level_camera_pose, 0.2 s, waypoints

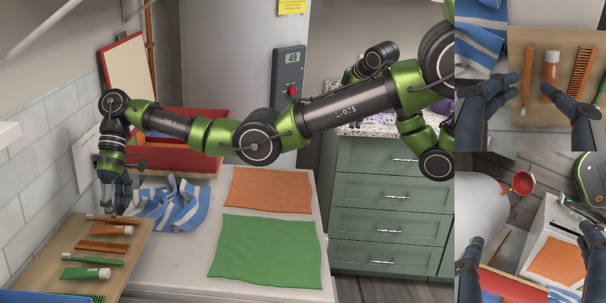R 388 435 1248, -16 98 13, 31 18 -93, 126, tips 0 -75 146, 12 74 147, -12 74 147. L -259 525 809, 1 100 0, -16 0 -99, 29, tips 0 22 146, 12 -24 147, -12 -24 147. Base. Camera 628, 0 42 91, 100 -1 0
R597609562484598513531518407126t500500500i500500500m500500500 L435631452501600500484500401029t500500500i500500500m500500500 B500500500

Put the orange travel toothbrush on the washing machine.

L435632453501600500484500401022t500498499i500503499m500503499
